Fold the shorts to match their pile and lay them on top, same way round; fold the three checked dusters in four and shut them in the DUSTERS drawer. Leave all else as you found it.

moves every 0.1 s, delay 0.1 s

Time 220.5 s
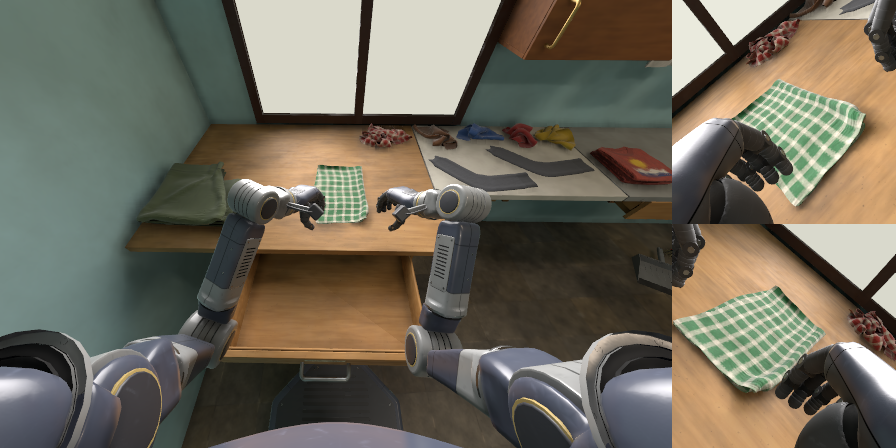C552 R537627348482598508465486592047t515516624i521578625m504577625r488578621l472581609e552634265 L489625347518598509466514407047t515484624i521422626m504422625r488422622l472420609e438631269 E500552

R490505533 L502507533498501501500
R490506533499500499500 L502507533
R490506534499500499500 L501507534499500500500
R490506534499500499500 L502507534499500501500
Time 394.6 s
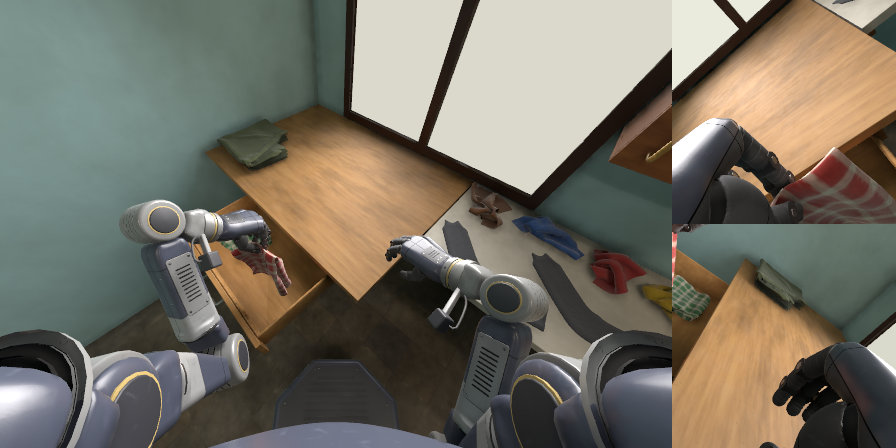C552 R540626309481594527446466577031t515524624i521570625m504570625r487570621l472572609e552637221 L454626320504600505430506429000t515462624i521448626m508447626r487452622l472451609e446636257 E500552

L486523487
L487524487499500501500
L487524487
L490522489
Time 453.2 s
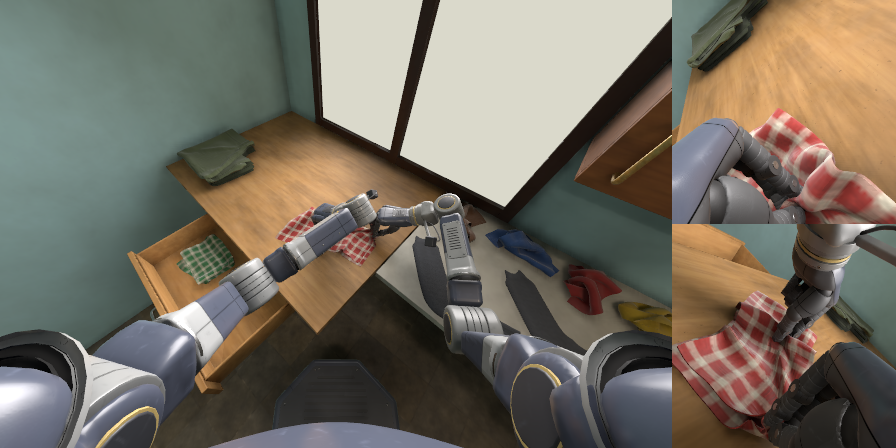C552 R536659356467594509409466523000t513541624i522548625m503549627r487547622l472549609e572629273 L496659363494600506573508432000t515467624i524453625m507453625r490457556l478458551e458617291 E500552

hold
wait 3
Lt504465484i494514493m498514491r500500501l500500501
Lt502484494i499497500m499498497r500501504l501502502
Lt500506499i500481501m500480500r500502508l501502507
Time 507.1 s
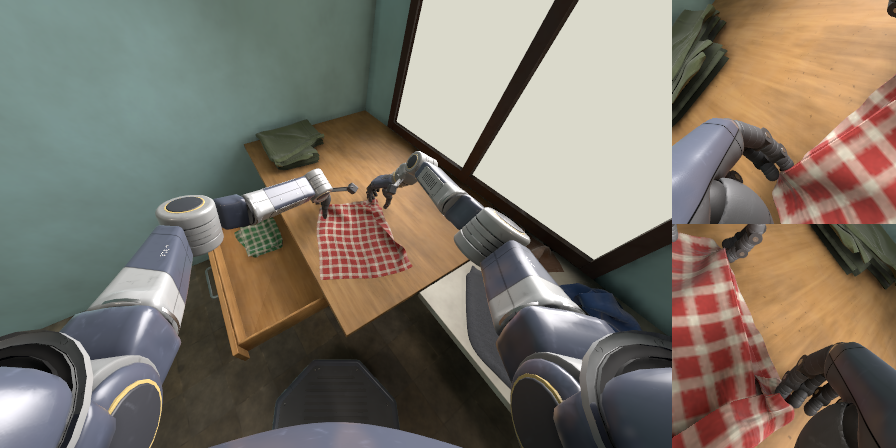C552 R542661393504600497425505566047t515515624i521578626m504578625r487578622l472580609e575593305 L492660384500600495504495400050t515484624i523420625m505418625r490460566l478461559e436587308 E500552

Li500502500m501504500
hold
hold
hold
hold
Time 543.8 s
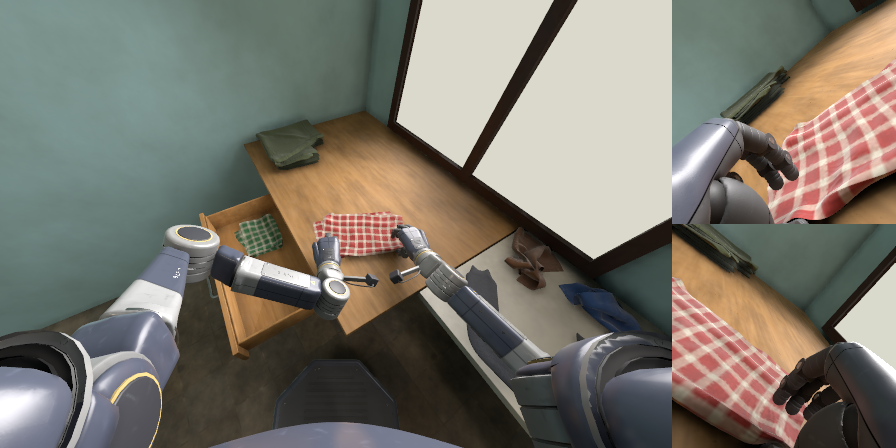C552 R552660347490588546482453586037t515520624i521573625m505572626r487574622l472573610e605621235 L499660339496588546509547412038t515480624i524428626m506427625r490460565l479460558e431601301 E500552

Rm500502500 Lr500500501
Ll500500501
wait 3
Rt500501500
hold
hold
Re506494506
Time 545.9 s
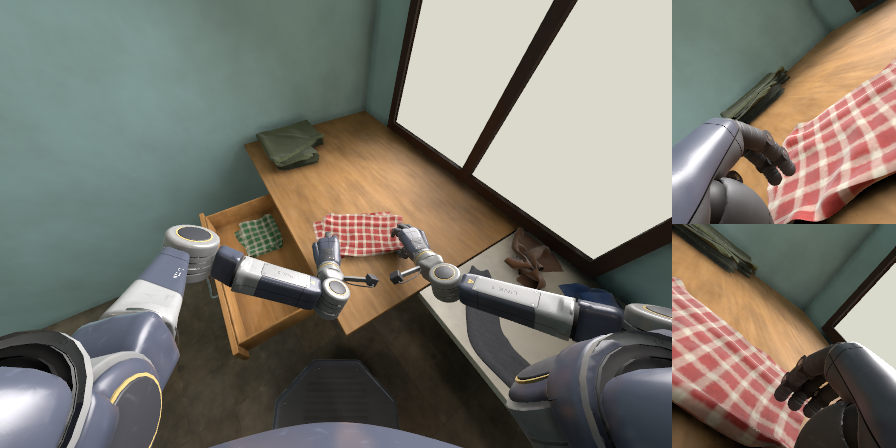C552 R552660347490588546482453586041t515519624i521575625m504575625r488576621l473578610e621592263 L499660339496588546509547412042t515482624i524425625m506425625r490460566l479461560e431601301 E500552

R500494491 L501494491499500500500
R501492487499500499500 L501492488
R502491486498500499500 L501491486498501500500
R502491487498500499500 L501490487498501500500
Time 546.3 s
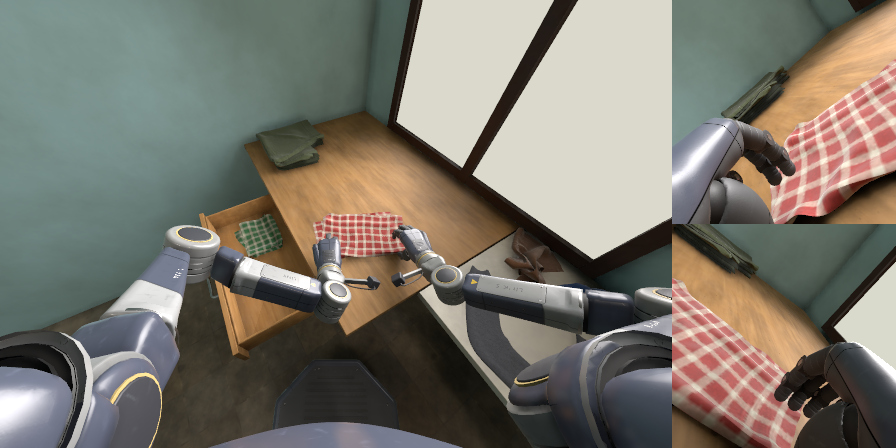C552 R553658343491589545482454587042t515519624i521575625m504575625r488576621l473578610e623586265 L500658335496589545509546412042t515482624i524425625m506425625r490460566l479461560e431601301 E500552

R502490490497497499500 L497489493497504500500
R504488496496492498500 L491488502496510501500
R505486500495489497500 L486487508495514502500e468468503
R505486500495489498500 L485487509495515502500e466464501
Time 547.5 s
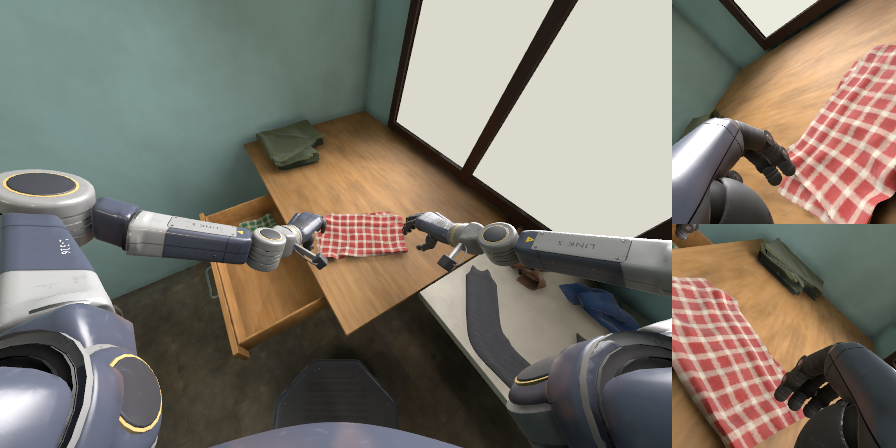C552 R560642339487597521443475578042t515518624i521575625m504575625r488576621l473578610e625551265 L487642340509597523456525413042t515482624i524425625m506425625r490460566l479461560e402561295 E500552

R505488500495490498500 L488488507495514501500e504456494
R504491500497492498500e500496499 L491490506496510501500
R502494500498495499500 L495493504498506500500
hold
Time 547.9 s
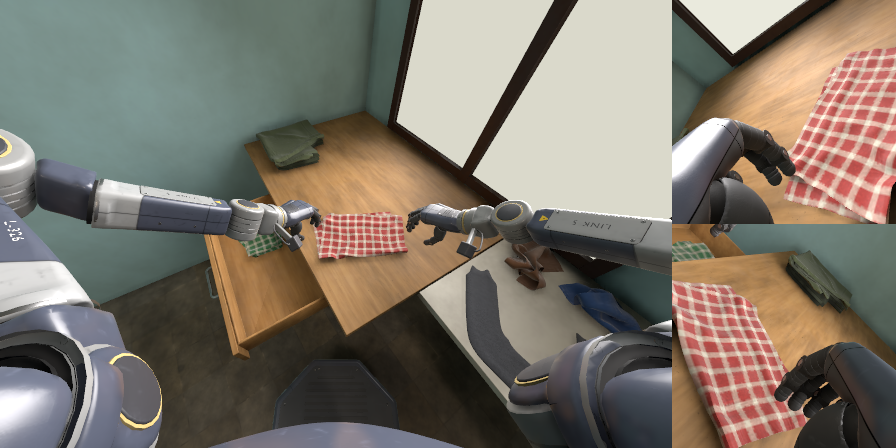C552 R562637340488598513431482570042t515518624i521575625m504575625r488576621l473578610e625547264 L482637344510598514439518423042t515482624i524425625m506425625r490460566l479461560e403543292 E500552

hold
hold
hold
hold
Re503510497
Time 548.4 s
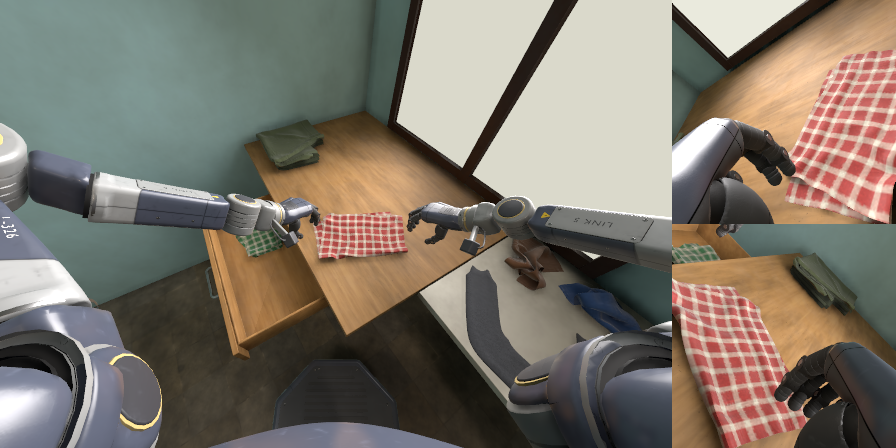C552 R563636340487598512430483569042t515518624i521575625m504575625r488576621l473578610e625547264 L481636344511598514438518424042t515482624i524425625m506425625r490460566l479461560e403542292 E500552

Re506516493
R500500499e505518494
Re505519493
Re505521492
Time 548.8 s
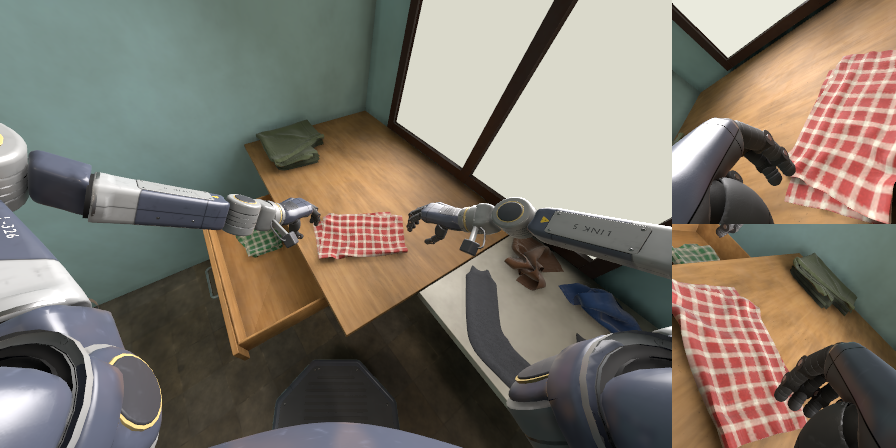C552 R562636340487598512430483569042t515518624i521575625m504575625r488576621l473578610e627552262 L481636344511598514438518424042t515482624i524425625m506425625r490460566l479461560e403542292 E500552

Re504524492
Re505528489
Re503531489
Re501532490
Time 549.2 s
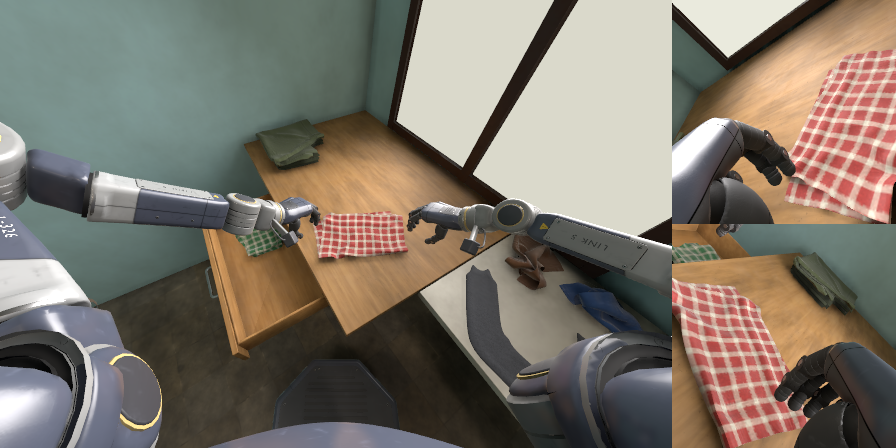C552 R562636340487598512430483569042t515518624i521575625m504575625r488576621l473578610e629562257 L481636344511598514438517424042t515482624i524425625m506425625r490460566l479461560e403541292 E500552

Re499535490
R499499499e496539490
Re493541491
Re490541492
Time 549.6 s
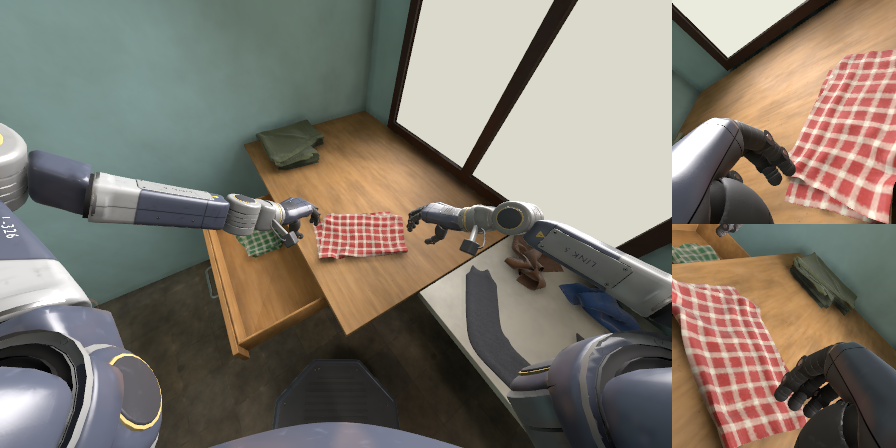C552 R562636340487598512430483569042t515518624i521575625m504575625r488576621l473578610e629578252 L481636344511598514438518424042t515482624i524425625m506425625r490460566l479461560e403542292 E500552

Re487541493
Re484541495
Re481540497
Re478538499
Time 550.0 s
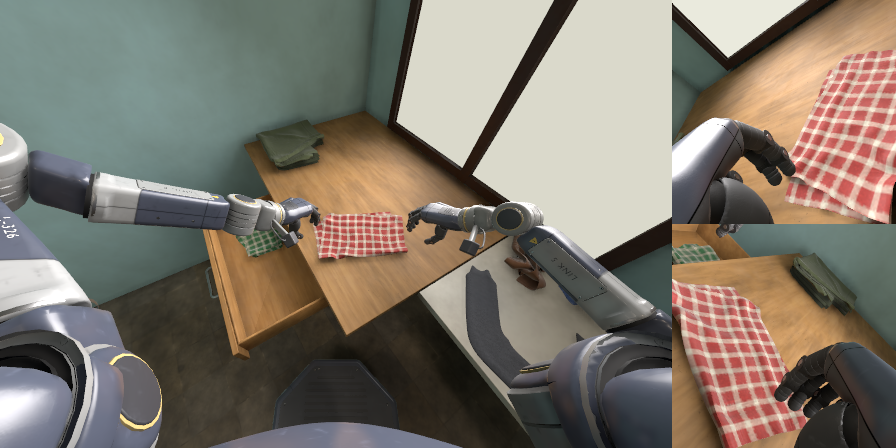C552 R562636340487598512430482569042t515518624i521575625m504575625r488576621l473578610e623597248 L481636344511598514438518424042t515482624i524425625m506425625r490460566l479461560e403542292 E500552

Re475536501
Re473534503
Re471531504
Re470528506
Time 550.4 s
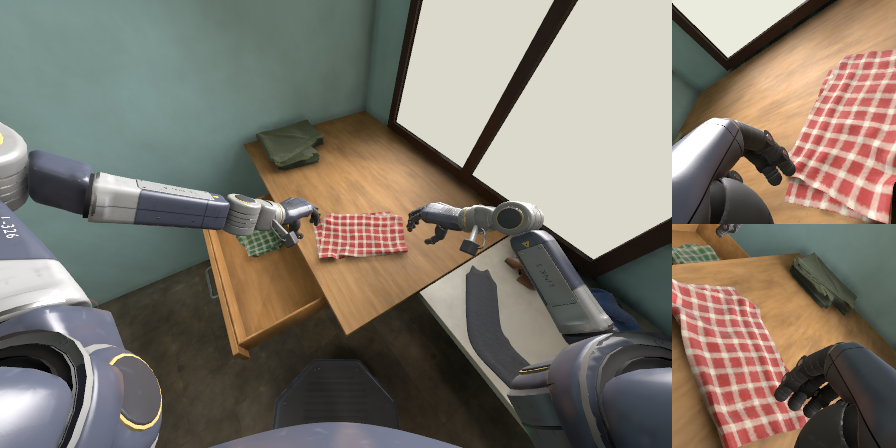C552 R563636340487598512430482569042t515518624i521575625m504575625r488576621l473578610e612613247 L481636344511598514438518424042t515482624i524425625m506425625r490460566l479461560e403542292 E500552

Re470525507
Re471522508
Re472519509
Re472516510
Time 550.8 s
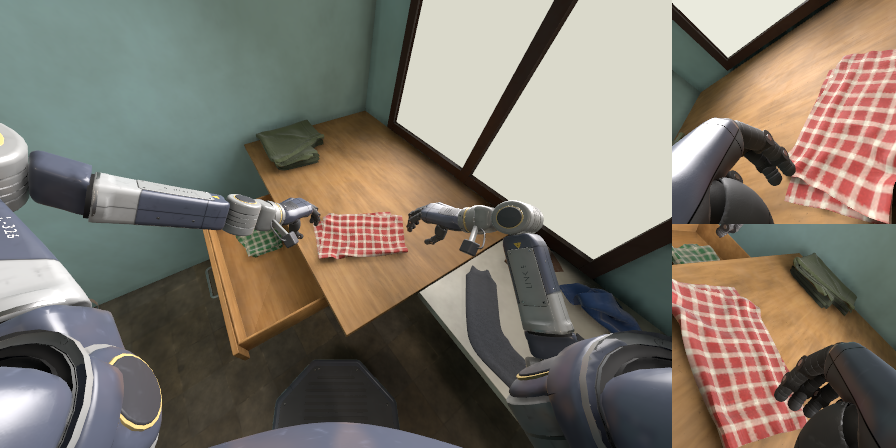C552 R563637340487598512430482569042t515518624i521575625m504575625r488576621l473578610e598625249 L481636344511598514438518424042t515482624i524425625m506425625r490460566l479461560e403542292 E500552

R499499501e476512509
R497501506500502500500e487505509 L501501503499498500500t500493499i500503499m500503499r500500499l500500499
R495503513500505500500 L504503508498496501500t500497500i500503500m500503500r499500500l501500500
R494504521500507500500 L506505513498493502500t500492499i500504500m500503500r500500499l500500499
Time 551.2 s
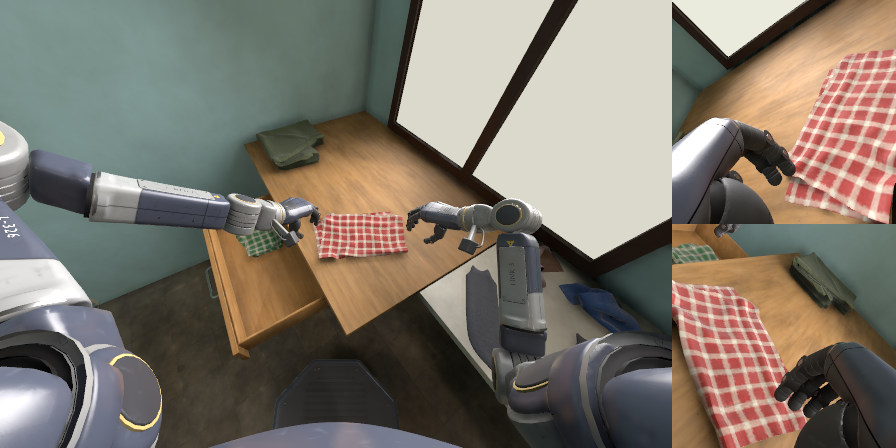C552 R562637341487598512431483570042t515518624i521575625m504575625r488576621l473578610e589630253 L482637345511599513439517423040t515481624i523425625m506425625r490460566l479461560e404541293 E500552

R493505527500509500500 L508506516497491502500t500501501i500501501m500501501r500500501l500500501
R491505529501510500500 L508507517497490502500t500494499i500502500m500502500r500500499l500500499
R491505529501510499500 L508506518497490502500t500503500i500499500m500499500r500500501l501500500e522501514
R491505529501510499500 L507507517497490502500t500503500m500499500e520506513
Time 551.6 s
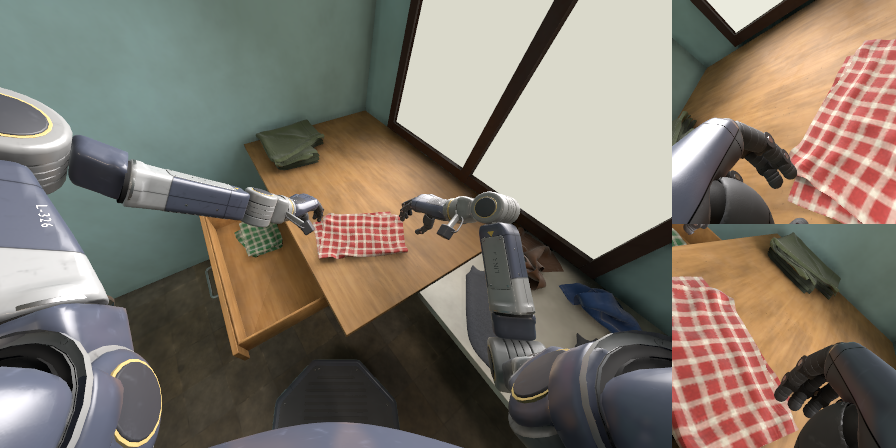C552 R559639352489599513440483578042t515518624i521575625m504575625r488576621l473578610e589629259 L485640351507599510449512415033t515476624i523428626m506428625r490460566l478461560e414540299 E500552

R491505529501510500500 L508507517497491502500l500500501e519508512
R491505529501510500500 L508507517497491501500e517510511
R491505529501510500500 L508507517497490501500e516514511
R491505528501510500500 L507507517497490502500e514517510
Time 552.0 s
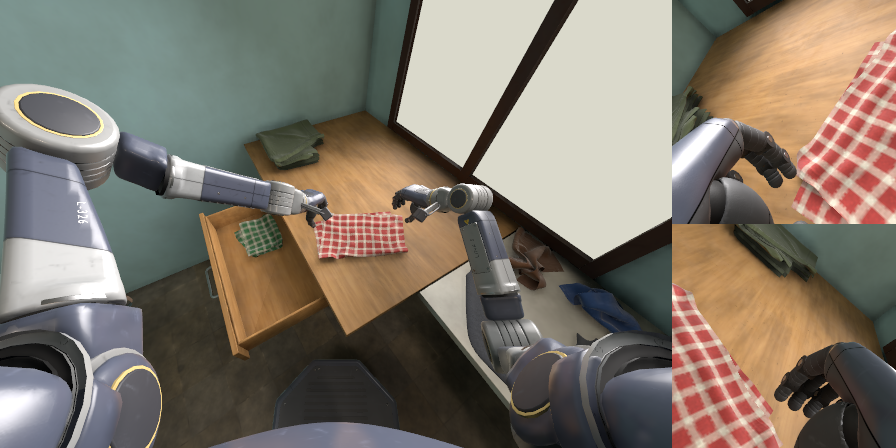C552 R555642366492599515453483587042t515518624i521575625m504575625r488576621l473578610e588626267 L488643359503600505462506408036t515479624i524427625m506427625r490460566l479461560e422543304 E500552

R491506527500509500500 L508507517496490502500e514521510
R492510526500509500500 L509509517496490502500e515524510
R494514526501510500500e476501515 L510511517495489502500e516527509
R495516525501511500500e461509512 L511513517494488501500e519530509
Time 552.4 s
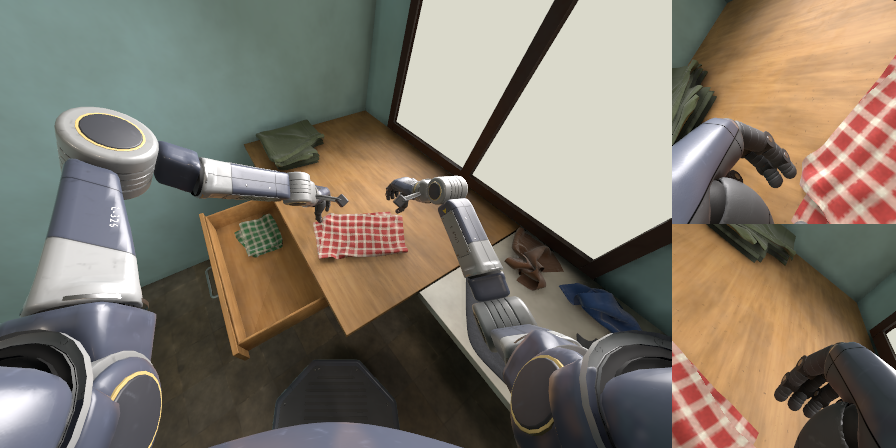C552 R551646379494599515466483592042t515518624i521575625m504575625r488576621l473578610e585622276 L491647367500600499476499403036t515479624i524427625m506427625r490460567l478461560e428552309 E500552

R495519521501510500500e459508511 L511514515494489501500
R496516516501508499500e466504508 L509511511495491501500
R497511510500505499500e475501506 L506506508497493500500
R499505504500503500500 L503502503499497500500
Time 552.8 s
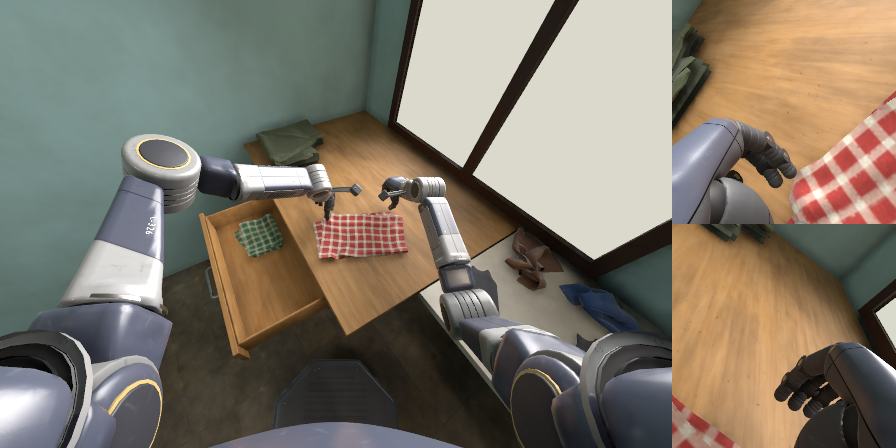C552 R549653389496598517480483596042t515518624i521575625m504575625r488576621l473578610e569625280 L496653374499599489493489401036t515479624i524427625m506427625r490460567l478461560e438562312 E500552

L501500500
hold
hold
hold
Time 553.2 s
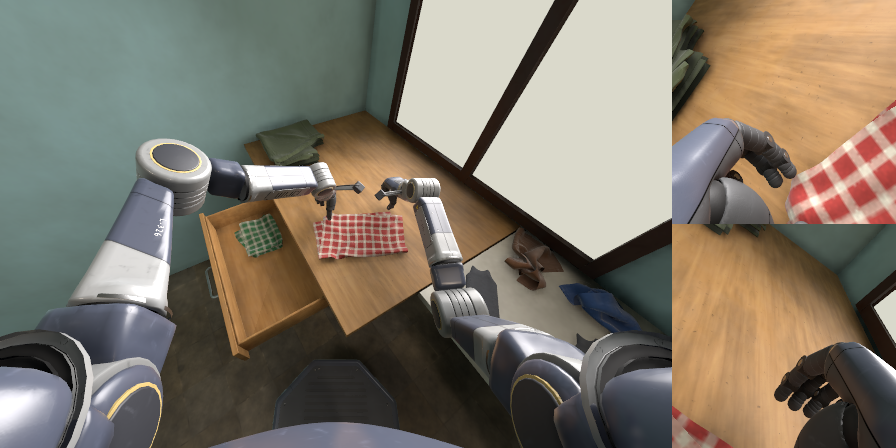C552 R549655390496599517482483597042t515518624i521575625m504575625r488576621l473578610e566625281 L497654375499599488496488401036t515479624i524427625m506427625r490460567l478461560e440563312 E500552

hold
R499502499 L500502498501500500500
R499505500 L501506497502500500500
R499508501 L502511496503500500500
R500510502 L503513496503500500500
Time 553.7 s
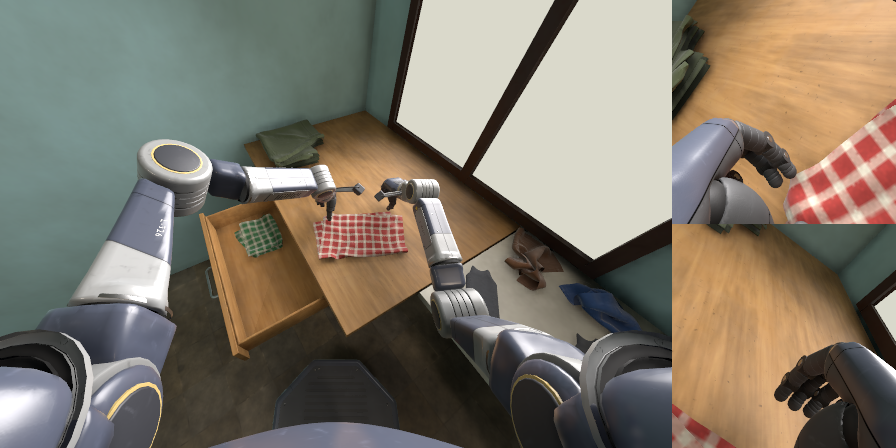C552 R549656390497599517482483597042t515518624i521575625m504575625r488576621l473578610e566625281 L497655375499599489496489401036t515479624i524427625m506427625r490460567l478461560e440564312 E500552

R500509501 L503512497503500500500
R500507500 L501509498
R499506500 L500507498
R499505499 L500505499
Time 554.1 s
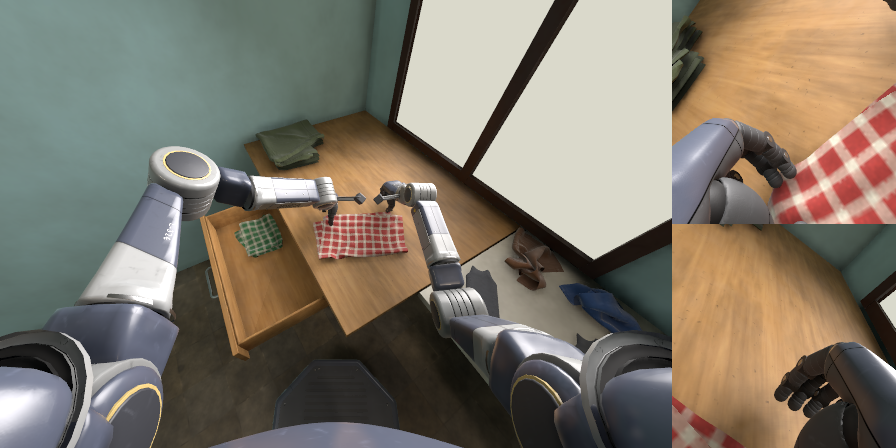C552 R549660391497599517482483597042t515518624i521575625m504575625r488576621l473578610e566625281 L498661374499600493496493400036t515479624i524427625m506427625r490460567l478461560e441567312 E500552

R500504499 L499504499
R500503499 L499502499
L499501499
hold
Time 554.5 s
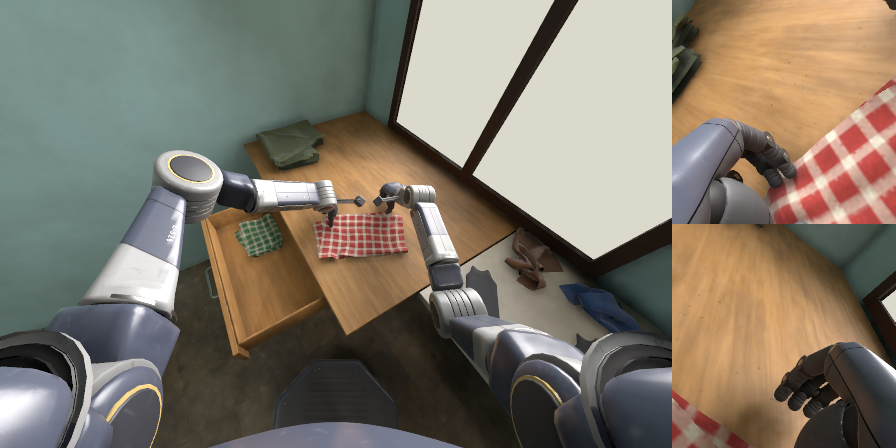C552 R549662392496598517482483597042t515518624i521575625m504575625r488576621l473578610e566625281 L498663374499600493496493400037t515479624i524427625m506427625r490460567l478461560e442568313 E500552

hold
Lt500495500i500505500m500505500
hold
Lt500495500m500505500
Lt500496500i500505500m500505500
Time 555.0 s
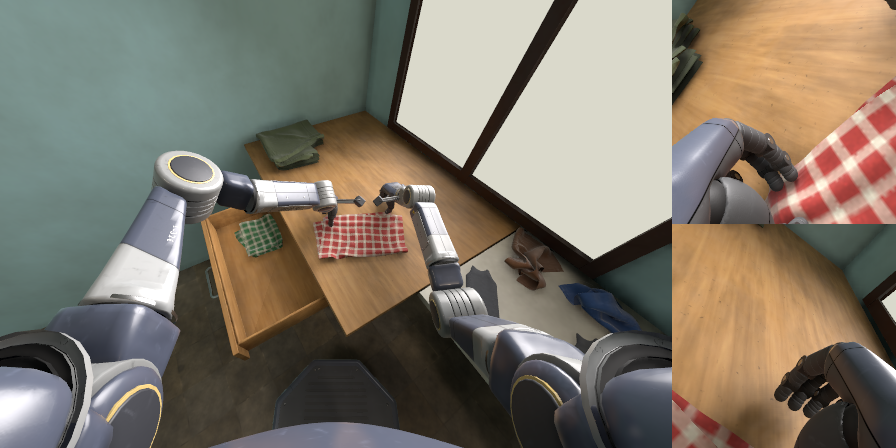C552 R549662392496599517482483597042t515518624i521575625m504575625r488576621l473578610e566625281 L498663374499600493496493400028t515475624i524431625m506431625r490460567l478461560e442569313 E500552

Lt500496500m500505500
Li500505500m500505500
Lt500496500i500505500m500505500
Lt500496500i500505500m500505500
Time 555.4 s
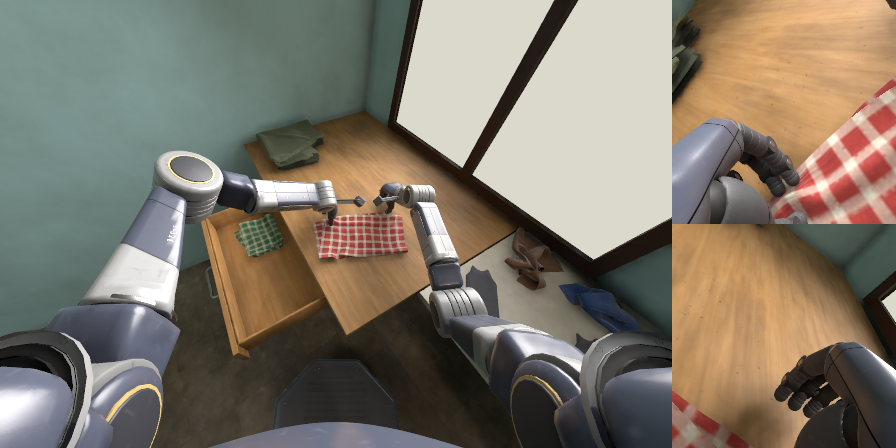C552 R549662392496599517482483597042t515518624i521575625m504575625r488576621l473578610e566625281 L498663374499600493496493400019t515471624i524436625m506437625r490460567l478461560e442569313 E500552

Lt500496500i500505500m500505500
Rt499500500 Lt500496500i500505500m500505500
Rt499500501 Lt500496500i500505500m500505500
Lt500496500i500505500m500505500
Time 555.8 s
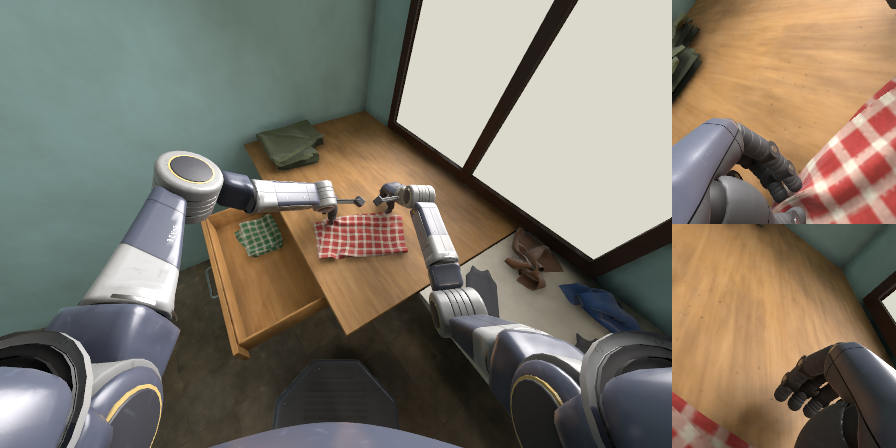C552 R549662392496599517482483597042t515518624i521575625m504575625r488576621l473578610e566625281 L498663374499600493496493400009t515467624i524442625m506443625r490460567l478461560e442569313 E500552

Lt500495500i500505500m500505500
Rt499500500 Lt500495500i500506500m500505500
Lt500494499i500506499m500506499
Lt500496499i500507498m500507499
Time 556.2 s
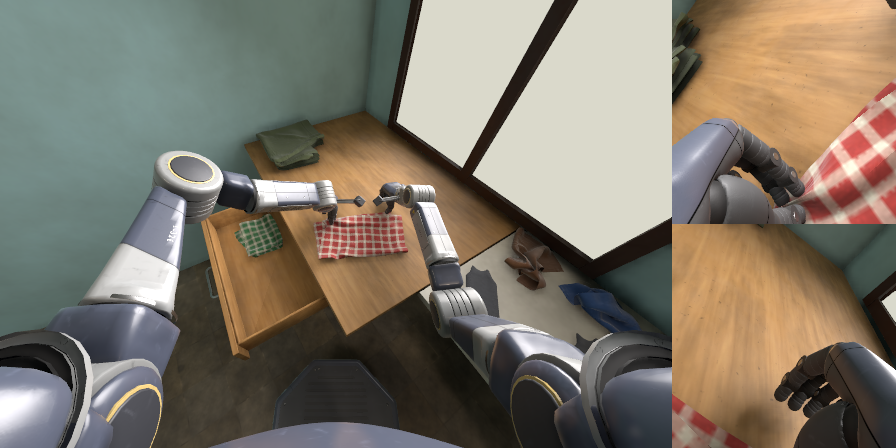C552 R549662392496599517482483597041t515519625i521575625m504575625r488576621l473578610e566625281 L498663374499600493496493400003t516465625i524447626m507447627r490460567l478461560e442569313 E500552

L500501499t500489497i498506498m499505497r500500499l501500499
Lt502476490i496511495m499510493r500500497l501500497
Lt504463481i494517492m498516489
Lt505461479i494518490m497518488r500500497l501500497
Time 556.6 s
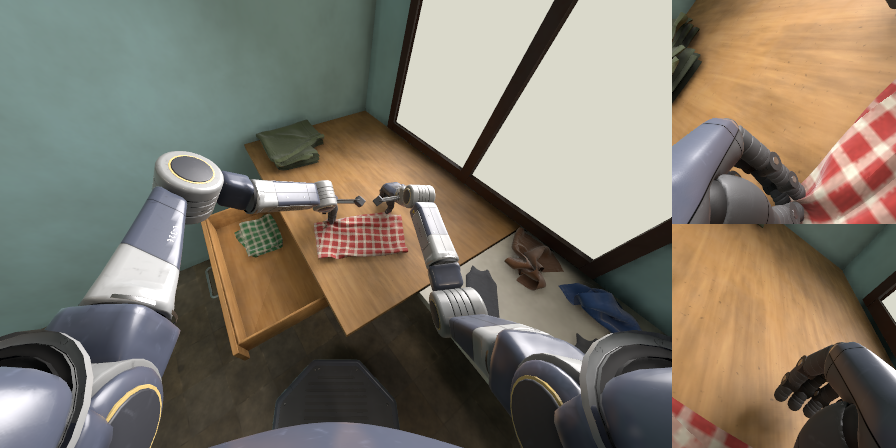C552 R549662392496599517482483597041t515519625i521575625m504575625r488576621l473578610e566625281 L498663374499600493496493400000t515462625i523450625m508449625r490460565l479461558e442569313 E500552

Rt499500499 Li495518491m496518489r500500497l501500497
Lr500500497
L500499500r500500497l500500498
Lr500500497l500500498
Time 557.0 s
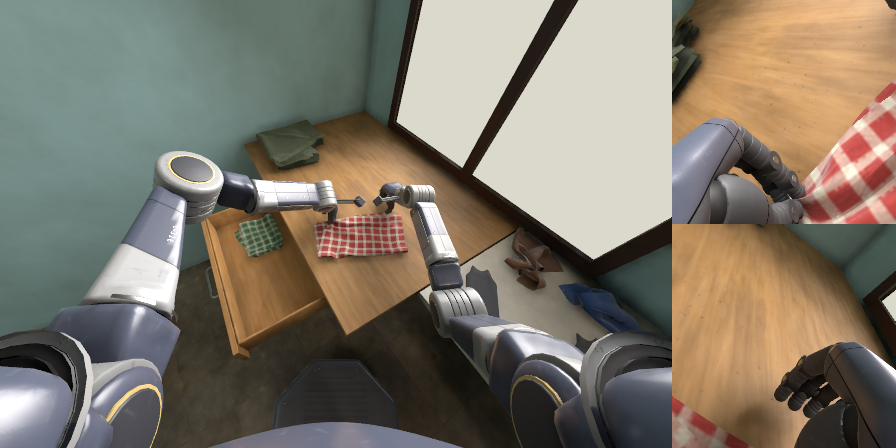C552 R549662392496599517482483597041t515519624i521575625m504575625r488576621l473578610e566625281 L498663374499600493496493400000t516461624i524450625m507449625r490460561l479461555e442569313 E500552

Ll500500498
L500499500r500499497l500499498
hold
Rt500500501 Ll500499499
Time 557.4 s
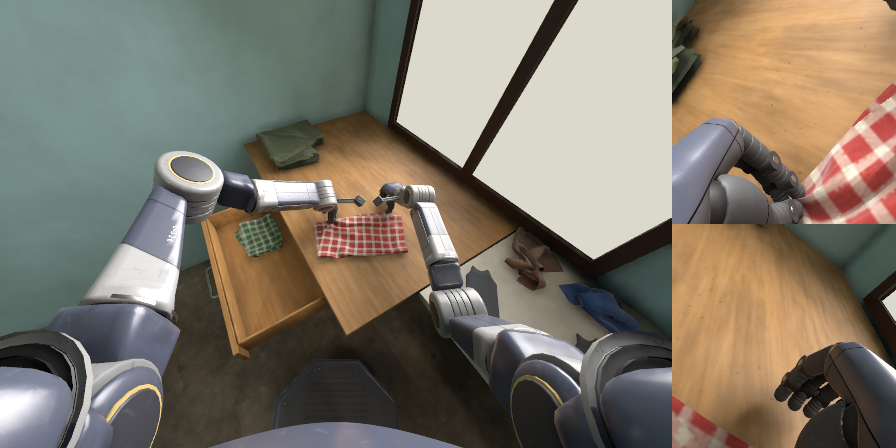C552 R549662392496599517482483597041t515519624i521575625m504575625r488576621l473578610e566625281 L498663375499600493496493400000t516460624i523450625m507449625r490460558l479460553e442569313 E500552

L500499500r499499499l500499499
hold
Rt500499500 Lr500499499l500499499
Rt500499500 Lr500498499
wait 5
L499497498
L498494497
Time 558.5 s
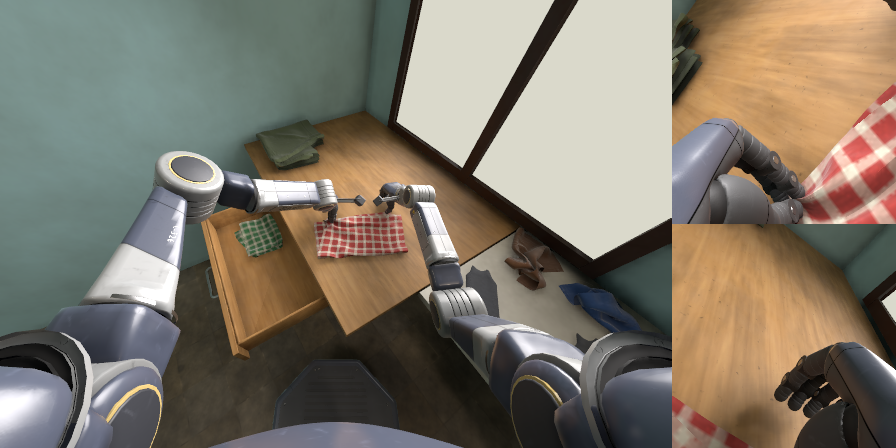C552 R549662392496599517482483597041t515519624i521575625m504575625r488576621l473578610e566625281 L498663375499600493496493400000t516460624i523450625m507449625r490457556l478458551e442569313 E500552

L496492496e497491500
L496491494
L496490493
L496490494
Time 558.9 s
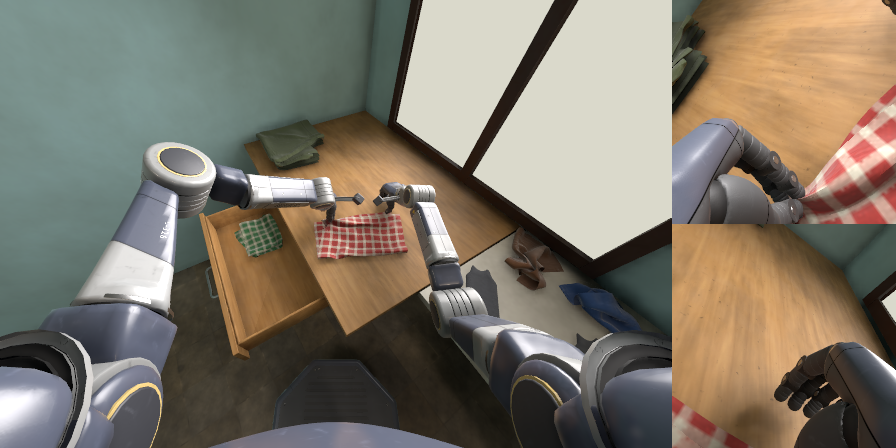C552 R549662392496599517482483597041t515519624i521575625m504575625r488576621l473578610e566625281 L497659373499600493496493400000t516460624i523450625m507449625r490457556l478458551e440565313 E500552

L496490495
L496490494
L497492495
L498494496
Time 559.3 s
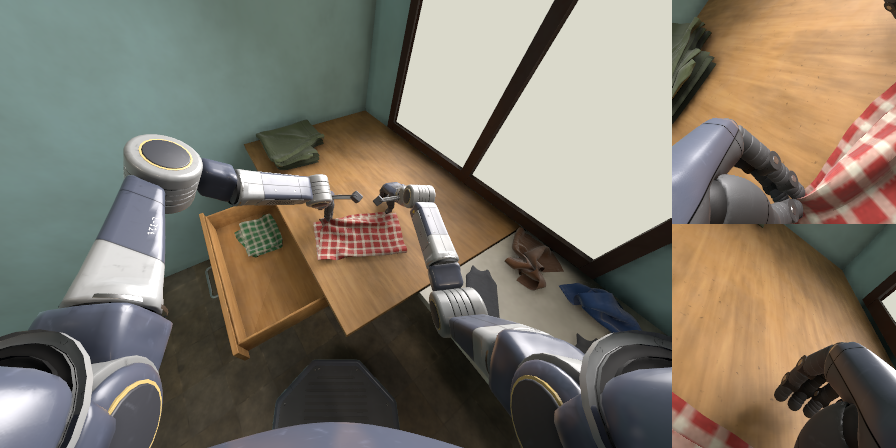C552 R549662392496599517482483597041t515519624i521575625m504575625r488576621l473578610e566625281 L495655371499600493496493400000t516460624i523450625m507449625r490457556l478458551e437561312 E500552

hold
hold
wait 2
L499498497500499500500
L497496495500498500500
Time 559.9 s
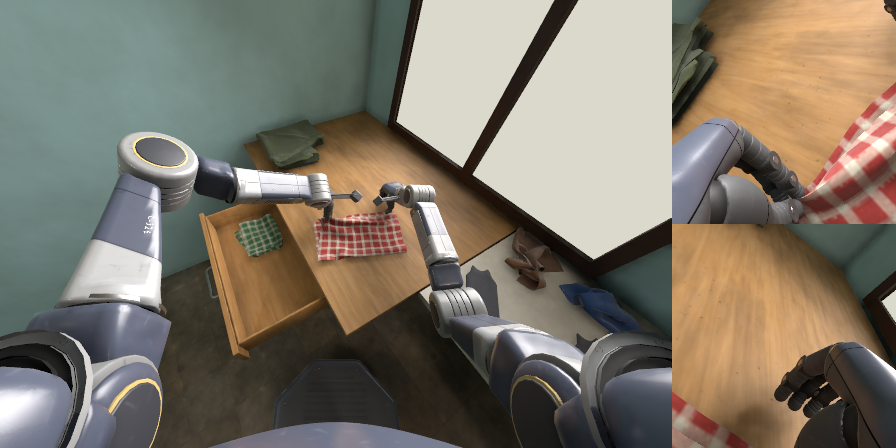C552 R549662392496599517482483597041t515519624i521575625m504575625r488576621l473578610e566625281 L495654370499600493496493400000t516460624i523450625m507449625r490457556l478458551e436560312 E500552

L496495492501496500500
L496494490501496500500
L495493490501496500500
L495493490501495500500e499491499
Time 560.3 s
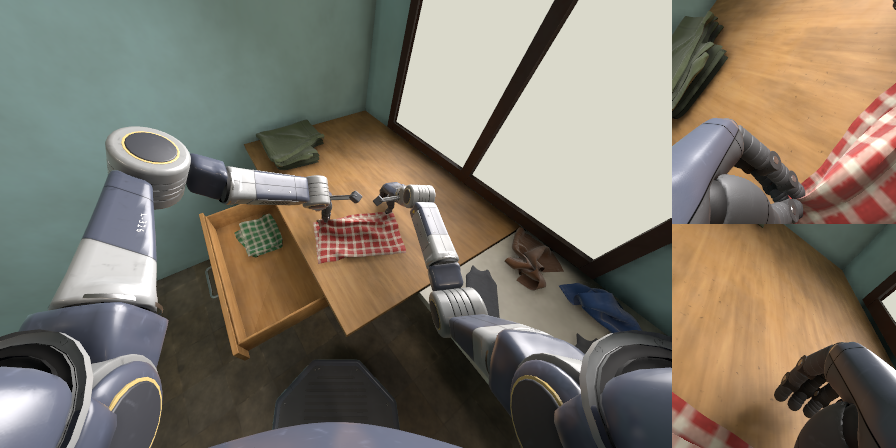C552 R549662392496599517482483597041t515519624i521575625m504575625r488576621l473578610e566625281 L493652367500600494501494400000t516460624i523450625m507449625r490457556l478458551e434558311 E500552

L496493489500495500500
L496495490500496500500
L496501494500497500500
L496507499500497500500
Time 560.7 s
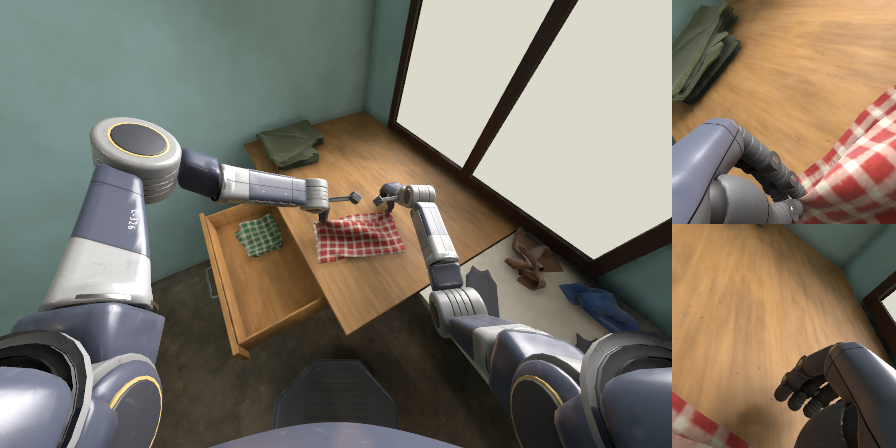C552 R549662392496599517482483597041t515519624i521575625m504575625r488576621l473578610e566625281 L491649363500600495508495400000t516460624i523450625m507449625r490457556l478458551e433555311 E500552

L497511501500497500500
L497511502500498500500
L496511502500498500500
Rt500499500 L496511502500497500500
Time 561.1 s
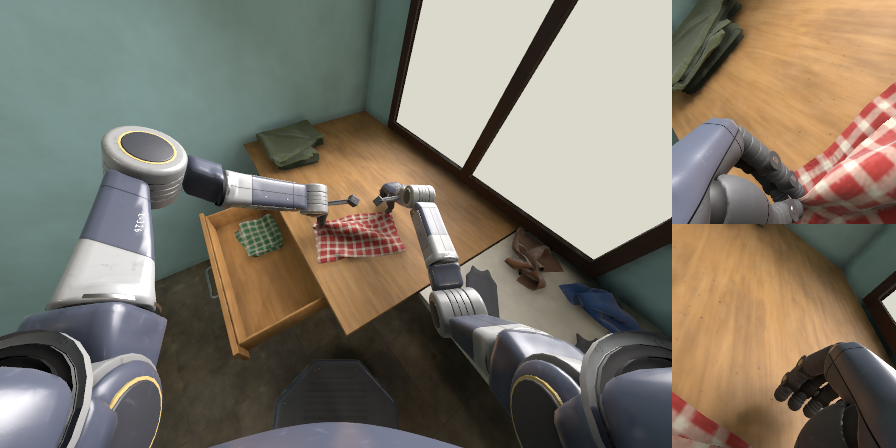C552 R549662392496599517482483597041t515519624i521575625m504575625r488576621l473578610e566625281 L490654364500600495512495401000t516460624i523450625m507449625r490457556l478458551e433558311 E500552

L496511501500497500500e497516500
L496511501501498500500e496516500
Rt500499501 L496509501501498500500e500512500
L497506501
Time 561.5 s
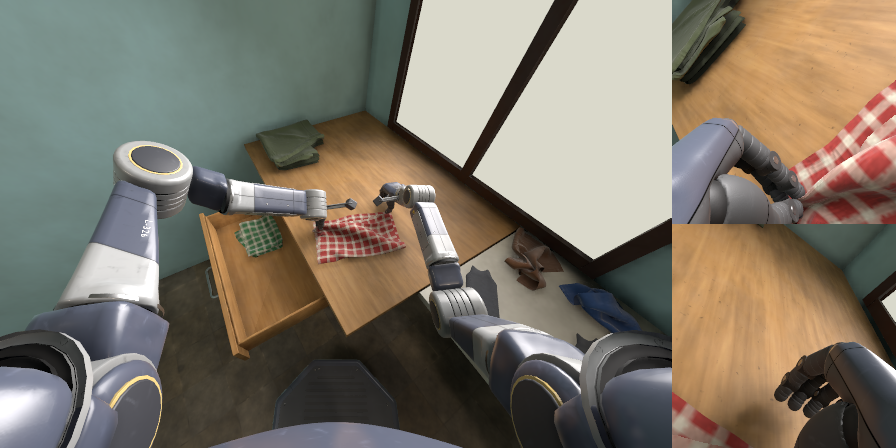C552 R549662392497599517482483597042t515518624i521575625m504575625r488576621l473578610e566625281 L488659364501600495515495401000t516460624i523450625m507449625r490457556l478458551e432563311 E500552

L499502500500499500500
hold
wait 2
L500500500t504468484i496515493m498514491l500500501
Rt500498499 Lt501488494i499500498m499499497r500501502l501501503
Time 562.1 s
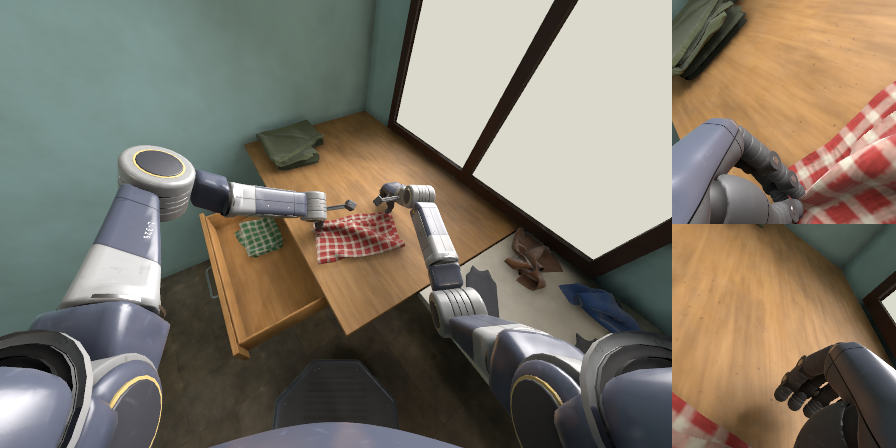C552 R549662392497599517482483597041t515519625i521575625m504575625r488576621l473578610e566625281 L488661365501600495517495402000t516460624i523450625m507449625r490457556l478458551e432565311 E500552

Lt500513500i501483501m500483500r500502507l501502507
Lt500522500i501479500m500482500r500502509l500502505
Lt499526501i500481499m500477501l500501503
Rt500499500 L500499499t499515500i500487499m500488500r500500504l500500502
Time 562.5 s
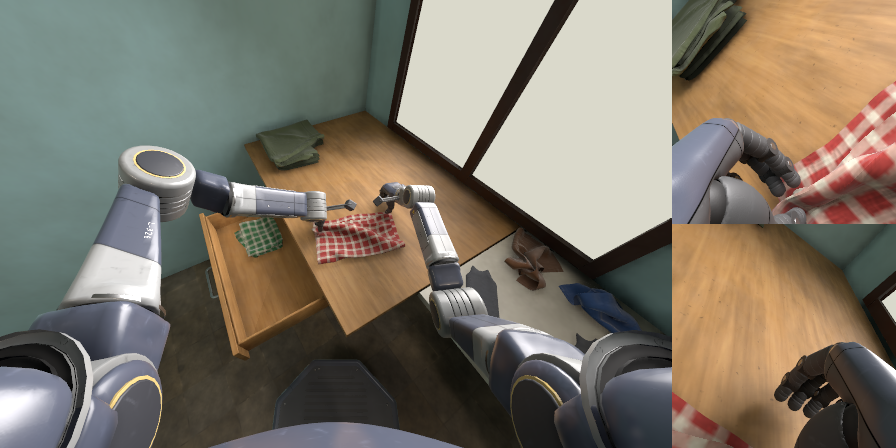C552 R549662392497599517482483597042t515518624i521575625m504575625r488576621l473578610e566625281 L488661365501600495517495402025t516473624i524433626m506434625r490460564l478461557e432565311 E500552

Lt500504500i500494500m500494500
Lr500500501
Rt500499501 Ll501500501
hold
L501500500l500500501
hold
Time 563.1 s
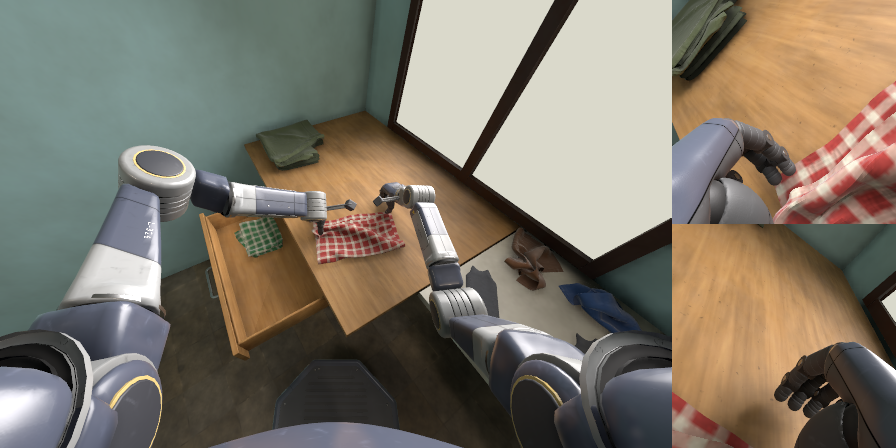C552 R549662392497598517482483597042t515518624i521575625m504575625r488576621l473578610e566625281 L488661365501600495517495402042t515482624i524424625m506424625r490460566l479461559e433565311 E500552

L501500500
L501499500
L502499500
L501499501
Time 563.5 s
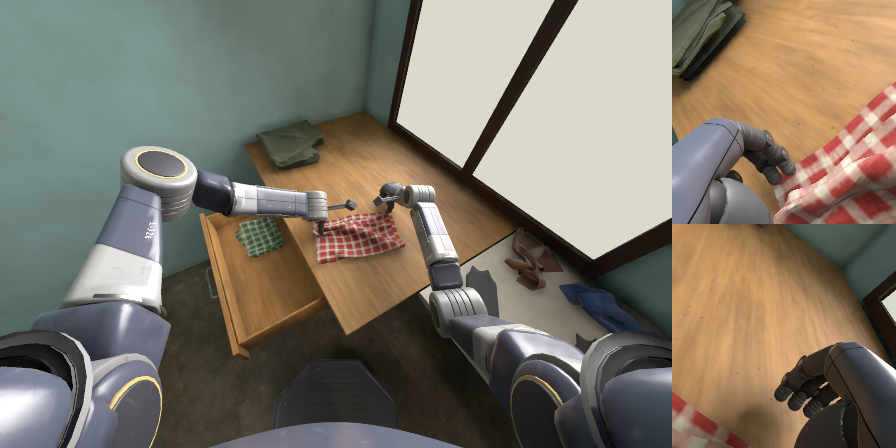C552 R549662392497599517482483597042t515518625i521575625m504575625r488576621l473578610e566625281 L489661365501600495517495402042t515482624i524424625m506425625r490460566l478461559e433566311 E500552

L501500501
L502500500
hold
L501499500
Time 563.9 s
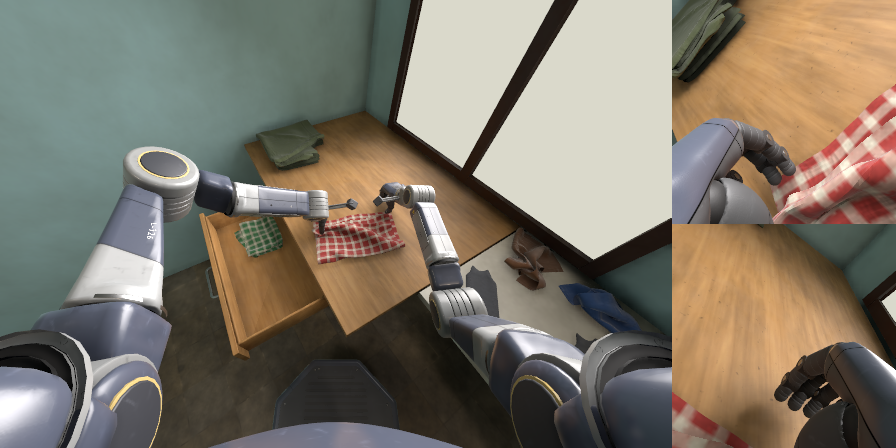C552 R549662392497599517482483597042t515518625i521575625m504575625r488576621l473578610e566625281 L489661366501600495517495402042t515482624i524424625m506425625r490460566l478461559e434566311 E500552

hold
hold
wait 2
R500498498t500499500 L499497500
R500494498 L499493502501501500500
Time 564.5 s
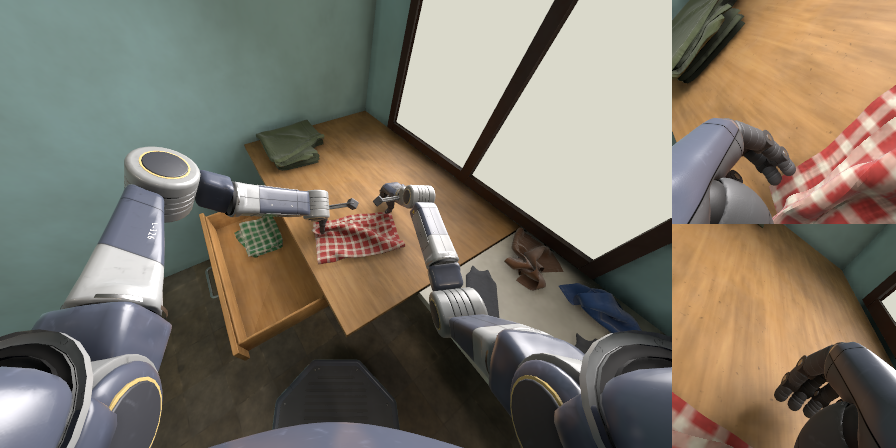C552 R549662392497599517482483597042t515518625i521575625m504575625r488576621l473578610e566625281 L489661366501600495517495402042t515482624i524424625m506425625r490460566l478461559e434566311 E500552

R500487499 L498488503502502500500
R500482499t500501500 L497486503502503500500
R500480499 L496485503503503500500
R500482498500499500500 L496485504503503500500
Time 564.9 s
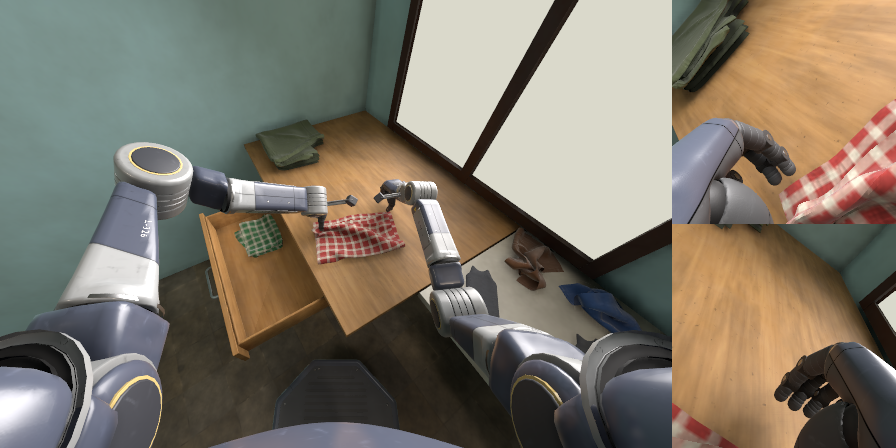C552 R549657391496598517482483597042t515518625i521575625m504575625r488576621l473578610e566625281 L489656367501600497514497401042t515482624i524424625m506425625r490460566l478461559e432563311 E500552

R502484495500496500500 L497487504502506500500e494491498
R504487491500494500500 L498489505502511500500e492490497
R506490487500491500500 L499490505502514500500e489494496
R506491485500489499500 L498491505502516499500e489494496
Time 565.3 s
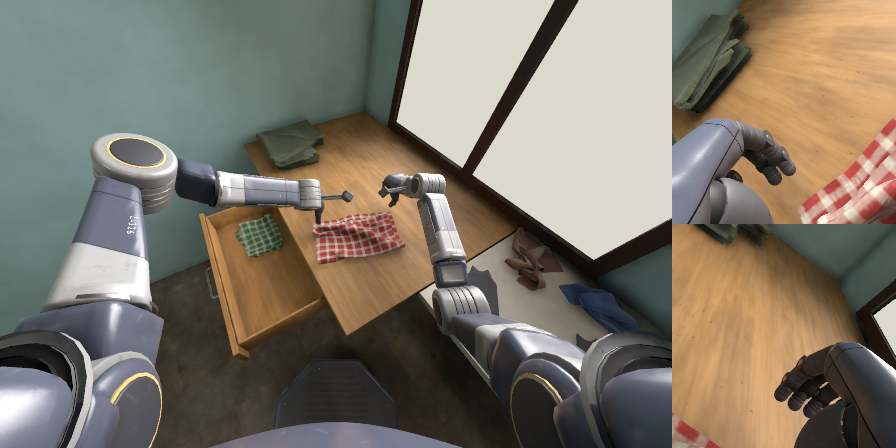C552 R550650390496598517477483596042t515518625i521575625m504575625r488576621l473578610e567624282 L487651370500600501503501400042t515482624i524424625m506425625r490460566l478461559e429559309 E500552

R507491485499489499500 L498491505502517498500
R507491485499489500500 L498491505502516499500
R507491485499489500500 L499492505502516499500
R507492485499489500500 L499492505502517499500
